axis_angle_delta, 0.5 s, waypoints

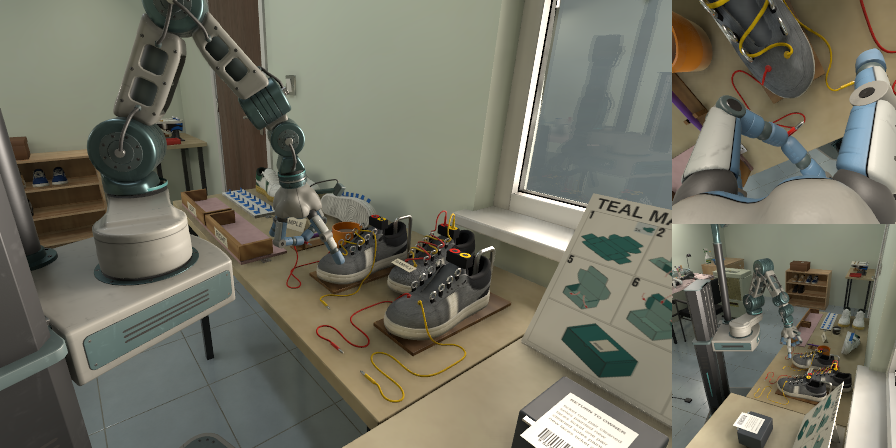R 397 -52 90, 15 -3 -99, -98 14 -15, 0, tips 0 -7 127, 113 0 147, 0 9 127, -114 0 147. Base. Camera -229 -583 456, 77 54 -35, 58 -82 0

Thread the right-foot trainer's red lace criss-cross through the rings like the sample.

position: 7.2 -4.8 -0.5; rotation: -0.01 -1.00 0.00 10.8; gripper: 0.0; thumb: 0.0 0.5 -0.5; index: -1.2 0.0 0.7; middle: 0.0 -0.9 -0.8; ring: 1.2 0.0 0.7
